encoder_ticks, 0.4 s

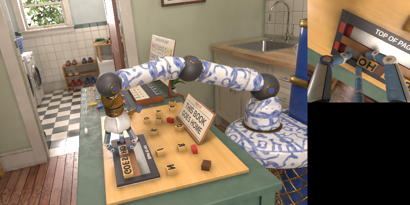R joints 5 66 60 42 -64 99 -56, 640 74 44, -4 -26 -97, 8 96 -26, 39, tips 0 -28 146, 24 14 146, -24 13 146. Torso joints 413. Base. Camera 645 862 480, -16 -92 -35, -97 21 -11
2108,2803,2726,2525,1324,3180,1407,39,0,-28,146,24,14,146,-24,13,146,413,0,0,2048

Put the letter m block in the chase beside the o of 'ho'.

2104,2800,2725,2515,1326,3188,1402,43,0,-29,146,25,15,146,-26,16,146,413,0,0,2048
